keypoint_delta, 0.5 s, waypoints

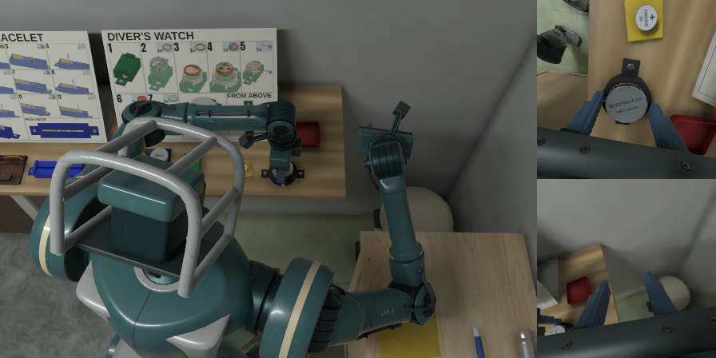R 222 1037 697, 13 64 75, 99 1 -17, 46. L -2 1198 702, 0 100 0, 12 0 99, 62. Base. Camera 2088, -3 87 49, 100 3 0

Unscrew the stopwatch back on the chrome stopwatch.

R500500500 L500500500566501449435500550 B500500500
